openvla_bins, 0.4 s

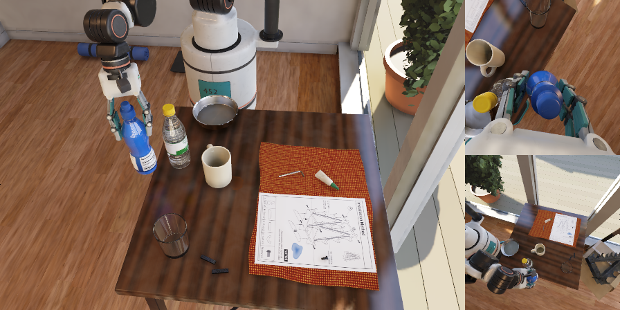R -253 -70 953, 10 85 52, -98 16 -7, 63. Camera 853, -5 -66 -75

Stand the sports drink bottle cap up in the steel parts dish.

119 73 167 126 124 124 121
